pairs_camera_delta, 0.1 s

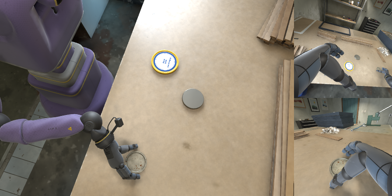R -42 216 732, 69 33 64, 1 88 -47, 83, tips 17 -11 104, 26 92 107, 7 92 107. L -57 -491 620, -13 95 29, -97 -7 -22, 83, tips 17 11 104, 26 -92 107, 7 -92 107. Camera 776, 0 -38 -92

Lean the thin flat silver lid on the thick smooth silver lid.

R: position x=+0 y=+2 z=+6 thumb thumb_x=+0 thumb_y=+0 thumb_z=+0 index index_x=+0 index_y=+0 index_z=+0 middle middle_x=+0 middle_y=+0 middle_z=+0 | L: position x=+0 y=+0 z=+0
